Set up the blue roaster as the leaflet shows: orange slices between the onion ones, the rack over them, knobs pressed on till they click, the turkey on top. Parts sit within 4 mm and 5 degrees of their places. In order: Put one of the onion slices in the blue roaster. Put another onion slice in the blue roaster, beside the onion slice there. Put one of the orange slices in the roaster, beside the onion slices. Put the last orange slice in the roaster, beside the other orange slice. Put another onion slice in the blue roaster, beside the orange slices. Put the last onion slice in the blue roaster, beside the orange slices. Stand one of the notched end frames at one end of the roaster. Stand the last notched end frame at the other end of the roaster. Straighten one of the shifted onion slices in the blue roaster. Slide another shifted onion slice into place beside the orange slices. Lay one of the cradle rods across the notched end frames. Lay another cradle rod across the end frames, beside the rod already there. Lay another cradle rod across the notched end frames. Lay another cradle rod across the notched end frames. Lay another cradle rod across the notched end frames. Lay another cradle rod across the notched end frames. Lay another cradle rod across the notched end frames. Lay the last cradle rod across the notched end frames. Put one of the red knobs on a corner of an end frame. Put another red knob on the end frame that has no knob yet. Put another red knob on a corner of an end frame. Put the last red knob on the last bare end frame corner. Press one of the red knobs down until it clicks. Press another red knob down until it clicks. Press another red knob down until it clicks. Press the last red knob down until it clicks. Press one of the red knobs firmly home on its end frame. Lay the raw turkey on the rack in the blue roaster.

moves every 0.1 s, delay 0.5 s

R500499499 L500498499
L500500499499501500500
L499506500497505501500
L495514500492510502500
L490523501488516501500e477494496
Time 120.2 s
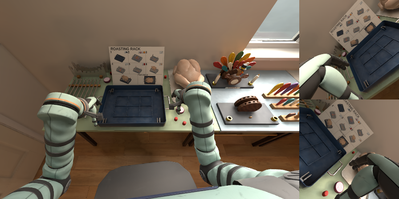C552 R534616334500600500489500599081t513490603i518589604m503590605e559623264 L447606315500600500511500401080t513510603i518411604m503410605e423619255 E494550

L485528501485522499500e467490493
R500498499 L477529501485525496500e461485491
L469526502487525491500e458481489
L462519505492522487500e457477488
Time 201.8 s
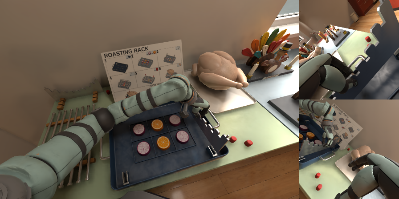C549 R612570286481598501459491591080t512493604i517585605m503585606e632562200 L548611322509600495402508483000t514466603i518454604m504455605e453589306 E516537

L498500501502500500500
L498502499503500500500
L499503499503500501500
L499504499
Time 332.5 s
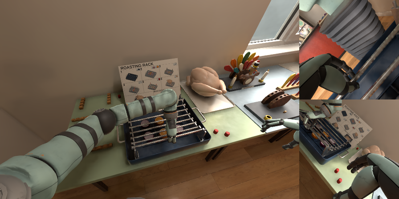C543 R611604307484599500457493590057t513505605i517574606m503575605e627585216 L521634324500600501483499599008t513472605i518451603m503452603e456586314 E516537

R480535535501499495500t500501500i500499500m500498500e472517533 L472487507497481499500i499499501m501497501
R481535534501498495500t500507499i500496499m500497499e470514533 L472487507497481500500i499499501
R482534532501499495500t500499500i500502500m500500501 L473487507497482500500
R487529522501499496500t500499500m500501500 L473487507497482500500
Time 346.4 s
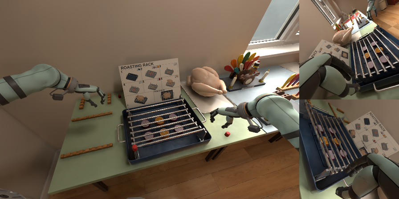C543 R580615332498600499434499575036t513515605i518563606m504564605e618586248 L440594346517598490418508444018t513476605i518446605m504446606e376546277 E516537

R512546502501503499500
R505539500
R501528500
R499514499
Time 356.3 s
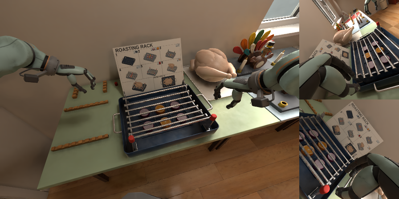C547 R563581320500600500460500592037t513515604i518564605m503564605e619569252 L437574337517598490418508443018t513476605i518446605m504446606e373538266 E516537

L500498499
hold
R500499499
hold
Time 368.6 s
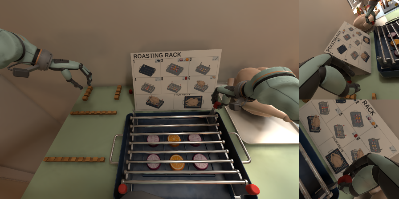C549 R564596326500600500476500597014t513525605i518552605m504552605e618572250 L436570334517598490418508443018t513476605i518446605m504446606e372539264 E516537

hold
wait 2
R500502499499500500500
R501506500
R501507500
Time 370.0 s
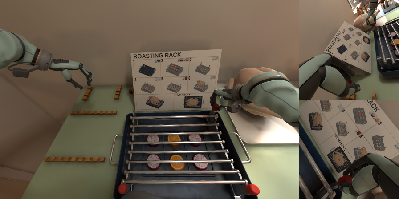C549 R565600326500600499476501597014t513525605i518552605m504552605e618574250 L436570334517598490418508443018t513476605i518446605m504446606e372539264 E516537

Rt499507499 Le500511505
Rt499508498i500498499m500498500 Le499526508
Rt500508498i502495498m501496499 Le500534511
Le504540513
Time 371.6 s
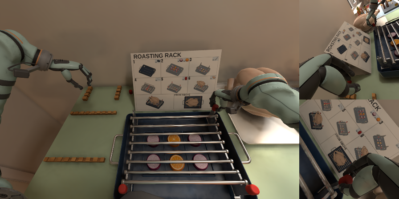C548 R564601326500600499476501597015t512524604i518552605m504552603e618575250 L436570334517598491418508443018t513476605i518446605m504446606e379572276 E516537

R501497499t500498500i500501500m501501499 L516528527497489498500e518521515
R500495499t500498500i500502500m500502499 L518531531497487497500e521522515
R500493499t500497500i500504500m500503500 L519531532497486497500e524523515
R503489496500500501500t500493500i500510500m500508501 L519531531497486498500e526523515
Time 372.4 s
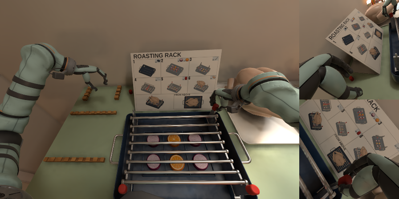C548 R564600326500600499476501597020t512522604i518554605m504555604e618574250 L444584348523597488431507428035t513485605i518437605m503437606e387580282 E516537

R540479467501496505500m500501500e520487455 L519531531497486498500
R540479467500495504500e517484454 L519531531497486498500
R540479468500495504500 L518531531498487498500
R539479468500496505500 L513528524499490498500
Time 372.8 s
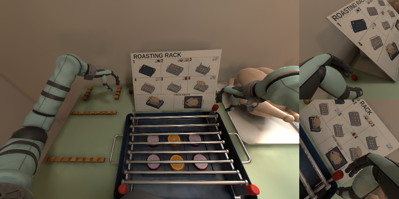C549 R570593321498600499474500597034t512516604i518564605m504562605e621570246 L453599363529595487447505415036t513485605i518437605m504437606e398588288 E516537

R539479468500496505500 L508523513500493499500
R539479468500496504500e502487463 L503515505500496500500
R538479468500496504500e499495470
R533482472500496504500
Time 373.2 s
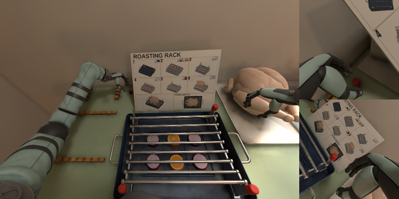C548 R587584308491600501468497595036t512515604i518564605m503563605e630564226 L461613378535593487465501406036t513485605i518437605m503437606e410594295 E516537

R525486478500497503500
R515492487500498501500
R506496495
L499499500
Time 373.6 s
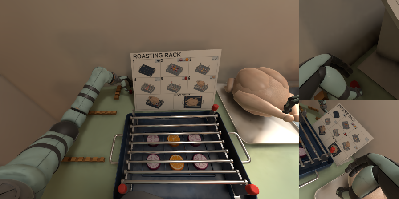C549 R604575294484599501462493592036t512515604i518564605m503564605e633555206 L464622383537592489473499404036t513485605i518437605m503437606e418595297 E516537

R499498499499500500500
R499498498
hold
hold
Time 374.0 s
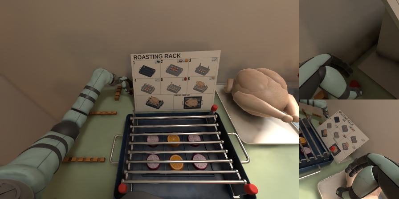C548 R613571287480598502459490591036t512515604i518564605m503564605e632557198 L464623384537592489473500404036t513485605i518437605m503437606e419596298 E516537

R499499499
R498499499 L499498500
hold
L499498500
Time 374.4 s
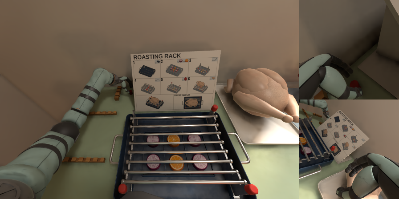C548 R613571287480598501459491591036t512515604i518564605m503564605e633556198 L464623384537592489473500404036t513485605i518437605m503437606e419596297 E516537

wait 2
L499505499
L499512498
L500513498
L500512499
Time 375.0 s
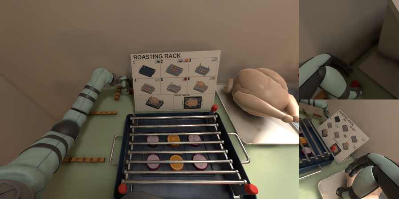C548 R613571287480598501459491591036t512515604i518564605m503564605e633556198 L464623384537592489473500404036t513485605i518437605m503437606e419596298 E516537

L499507499
hold
hold
hold
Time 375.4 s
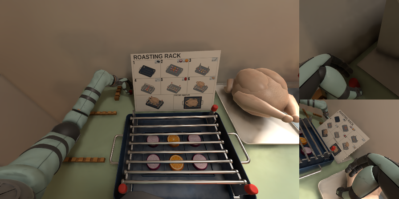C548 R613571287480598501459491591036t512515604i518564605m503564605e632556198 L464626384537592489473500404036t513485605i518437605m503437606e419597297 E516537

Lt501489500i500511500m500511500
hold
hold
hold
Lt500496500i500502500m500503499
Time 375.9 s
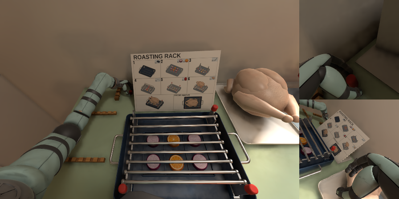C548 R613571287480598501459491591036t512515604i518564605m503564605e633556198 L464629384537592489473500404036t513485605i518437605m503437606e420598296 E516537

Lt500494499i500503500m500504498
Lt500492498i500504500
Lt500491497i500505499m500505497
Lt500490496i500505498
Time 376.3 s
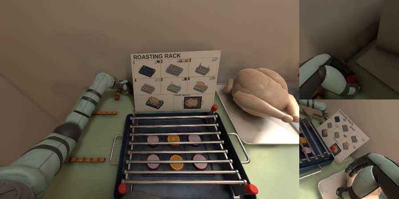C548 R613571287480598501459491591036t512515604i518564605m503564605e632556198 L464629384537592489473500404017t514476605i518446605m503446606e420598296 E516537

Lt499489496i500506497
hold
hold
L497491493500502500500e496504498
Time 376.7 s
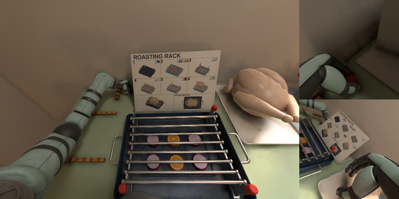C548 R613571287480598501459491591036t512515604i518564605m503564605e632556198 L464629384537592489473500404015t514475605i518447606m503447605e420598296 E516537

L493484485500506500500e489504495
L488480473500510500500e479502489
L484477463500514499500
L481476458500517499500
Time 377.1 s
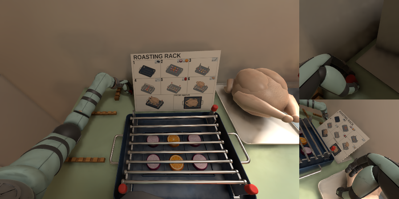C548 R613571287480598501459491591036t512515604i518564605m503564605e633556198 L464629384537592489473500404014t514474604i518448605m503447605e420598296 E516537

L481477457499518500500
L481477457499517500500
L482477457499517500500
L486476457499518500500e476489485
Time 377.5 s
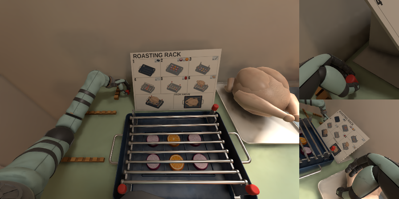C549 R613570287480598501459491591036t512515604i518564605m503564605e632555198 L460622375535592486463500407014t513474604i518448605m503447605e414598293 E516537

L493476457498519499500e481488489
L507476460498519499500e487487496
L520476465499518500500e494487505
L533479472499516500500e504490514
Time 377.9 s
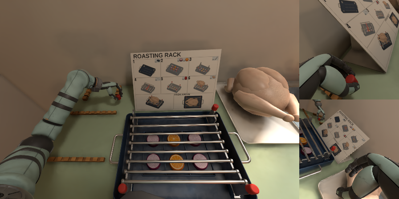C548 R613571287480598501459491591036t512515604i518564605m503564605e633556198 L452612356531593478441501419014t513474604i518448605m503447605e400596284 E516537

L542481479499514500500e513493522
L546483483499512500500e519495526
L544486485499510499500e522497525
L532494489499508499500e518501517
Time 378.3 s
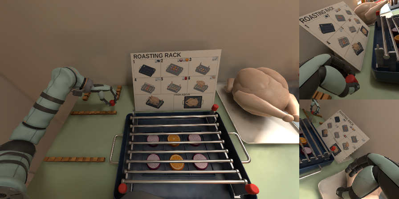C548 R613571287481598501459491591036t512515604i518564605m503564605e633556198 L452603339523593471421500438013t513474604i518448605m503447605e391591279 E516537

L518502493500505499500e513505508
L508503496
hold
hold
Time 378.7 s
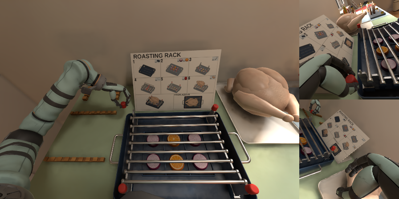C548 R613571287481598501459491591036t512515604i518564605m503564605e633556198 L470596330516593466411499455013t513474604i518448605m503447605e395588287 E516537

hold
L499500498502500499500
L498501498505500498500
L498503498505500498500
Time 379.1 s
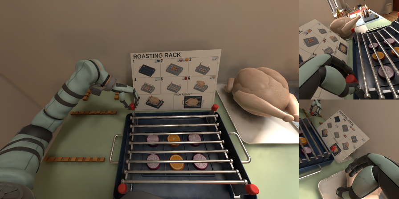C548 R613571287480598501459491591036t512515604i518564605m503564605e632556198 L477596327515592465408499460013t513474604i518448605m503447605e400588291 E516537

L499504498503500499500
L500506498
L500506499
L499506499
L499505499
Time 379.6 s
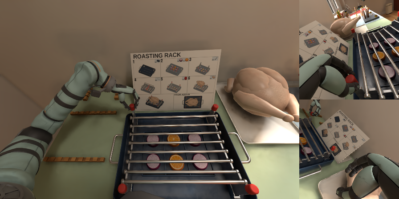C548 R613571287480598501459491591036t512515604i518564605m503564605e632556198 L477597327516593468408502460013t513474604i518448605m503447605e400590290 E516537

L499502499
L499500499
hold
hold
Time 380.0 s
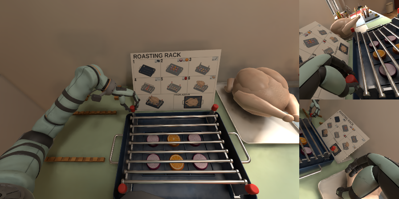C548 R613571287480598501459491591036t512515604i518564605m503564605e633556198 L477600327517594471408504461013t513474604i518448605m503447605e400593288 E516537

Lt499500500i500500501m500501500
Lt500501500i500500501m500501500
L499498499i500499500m500499500
L499497499t500501500i500499499m500498500
L499495499t500502500i500498499m500498500
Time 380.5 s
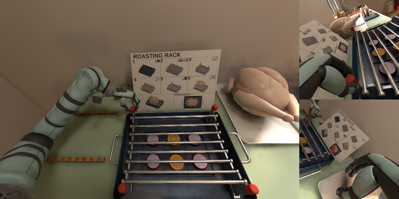C548 R613571287480598501459491591036t512515604i518564605m503564605e632556198 L477601327517594471408504461014t513474604i518448605m503446605e400594287 E516537

L500491499t500503500i500497500m500497500
L500483499t500508500i500491500m500492500
L499474499e499487511
L499462499t500506500e499479515
L499455499i499497500e498471518
L499460499
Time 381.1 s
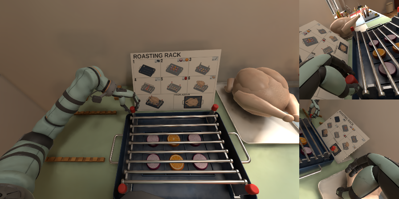C548 R613571287480598501459491591036t512515604i518564605m503564605e633556198 L477601327517594470408504460017t513476604i518446605m503445605e400593287 E516537

L499472499m501500500
L499484499
hold
hold
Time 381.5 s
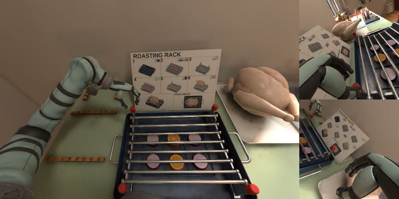C548 R613571287480598501459491591036t512515604i518564605m503564605e633555198 L477589326517594471408504460033t513483604i518438605m503437605e399586292 E516537

hold
hold
hold
B500496501
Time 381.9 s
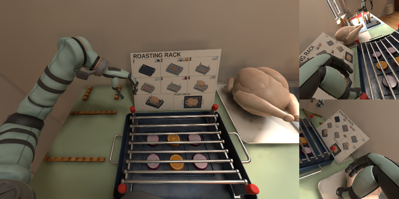C548 R613571287480598501459491591036t512515604i518564605m503564605e632555198 L477577326517594471408504460036t513485604i517436605m504436605e398577296 E516537

B500488503
L502498499 B500480506
B500472509
B500464511
B500457512
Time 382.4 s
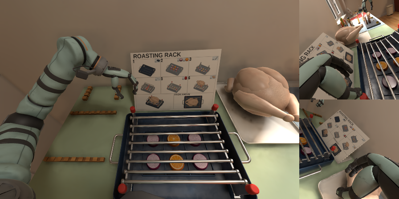C549 R613570287481598501459491591036t512515604i518564605m503564605e633555198 L477577326517594470408504460036t513485604i517436605m504436605e398577296 E516537

B500451514
B500446516
B500441518
B500437519
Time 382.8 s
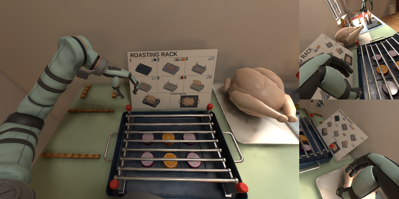C549 R613570287481598501459491591036t512515604i518564605m503564605e634555198 L478577326517594470408504460036t513485604i517436605m504436605e399577296 E516537

B500434519
B500431520
B500431520
L500499499 B500431520
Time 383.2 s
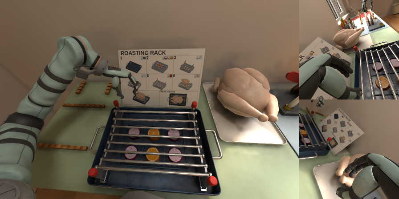C549 R613570287481598501459491591036t512515604i518564605m503564605e630555198 L477577326517594470408504461036t513485604i517436605m504436605e396577298 E516537

B500432520
B500434520
B500437519
B500441517
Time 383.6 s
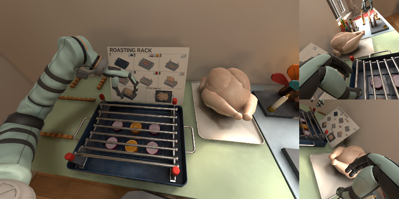C548 R613570287481598501459491591036t512515604i518564605m503564605e629555198 L477577327517594471408504460036t513485604i517436605m504436605e395577298 E516537

B500446516
B500452514
B500459512
B500465510
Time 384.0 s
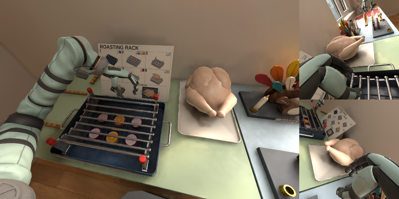C548 R613571287480598501459491591036t512515604i518564605m503564605e632555198 L477577327517594471408504460036t513485604i517436605m504436605e398577297 E516537

B500473508
B500481506
B500489504
hold
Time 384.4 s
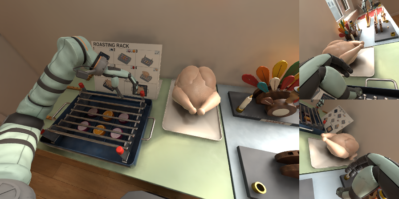C548 R612571287480598501459491591036t512515604i518564605m503564605e629555199 L477577327517594471408504461036t513485604i517436605m504436605e395577298 E516537

hold
hold
hold
hold
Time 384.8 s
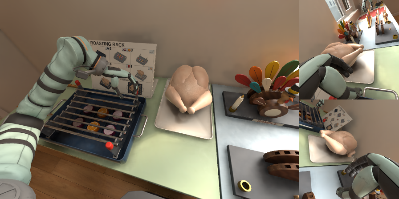C548 R612571287480598501459491591036t512515604i518564605m503564605e631555198 L477577327517594471408504460036t513485604i517436605m504436605e396577297 E516537

L500499499
R499500499e500499501 L499500499e502500498
Re499497500 Le503499496
Re499495500 Le503497494
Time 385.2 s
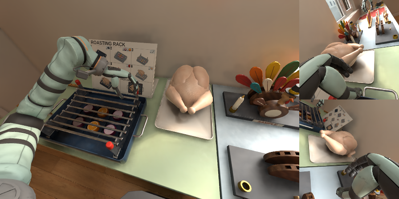C549 R613570287481598501459491591036t512515604i518564605m503564605e633555198 L477577326517594470408504460036t513485604i517436605m504436605e398577296 E516537

Re498494500 L499500499e504496492
Re498493500 Le505495491
Re497493500 Le505494490
Re497494500 Le505494489
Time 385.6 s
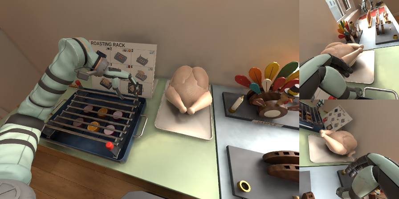C548 R613572287480598501459491591036t512515604i518564605m503564605e632557198 L477578327517594471408504461036t513485604i517436605m504436605e398578296 E516537

Re496494500 Le505493489
Re496495500 Le505493490
R499498499e496495500 Le505493492
Re497496500 L499498499e504494494
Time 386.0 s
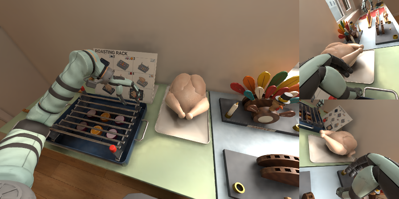C546 R614580292480598501459491591036t512515604i518564605m503564605e633562202 L479586332517594470408504461036t513485604i517436605m504436605e401584298 E516537

Re498497501 Le503496496
R500498499
hold
hold
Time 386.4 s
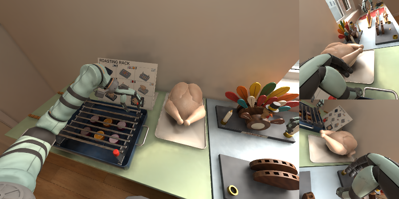C544 R616590297480598501459491591036t512515604i518564605m503564605e633569206 L480597337517594470408504461036t513485604i517436605m504436605e404591298 E516537

hold
hold
hold
Lt508496501i501493501m500498501
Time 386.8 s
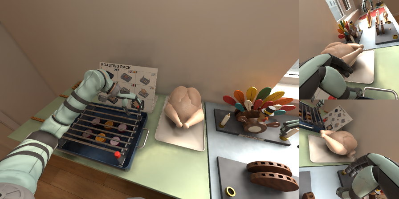C543 R616594298480598501459491591036t512515604i518564605m503564605e632572208 L481600339517594470408504461036t513485604i517436605m504436605e405593298 E516537

Lt530482497i502479499m499483502
Lt542464485i503461489m500462498
Lt535450470i503458482m500448487
Lt507445462i503466479m500459483
Lt490460471i502482486
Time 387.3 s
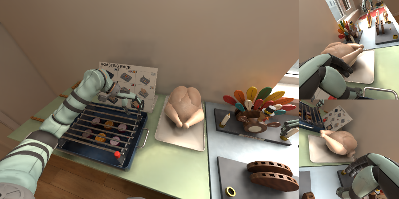C543 R616594298480598501459491591036t512515604i518564605m503564605e632571207 L481600338517594470408504461036t513485604i517436605m504436605e405593298 E516537

Lt491482487i501495495m500491493
Lt493496499i498505505m500497498
Lt497509506i493528520m500521511
Lt491520510i492556523m500566509
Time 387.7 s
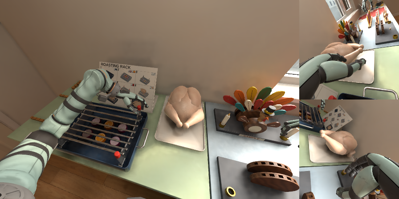C543 R616594298480598501459491591036t512515604i518564605m503564605e632571207 L481600338517594470408504461040t560444585i521392593m503390601e405593298 E516537

Lt483532507i495562514m501582478
Lt473537497i499547503m502559462
Lt479528496i500523498
Lt487517495i500509498
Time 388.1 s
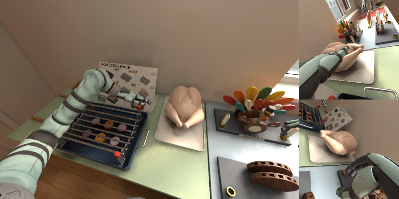C543 R616594298480598501459491591036t512515604i518564605m503564605e632571207 L481600338517594470408504461022t550416566i521386588m503377591e405593298 E516537

Lt495505497i500503499m500501494
Lt498502498i500504499m500500496
L500501506502499501500t499501499
L501505515505498503500t499501499i500502500
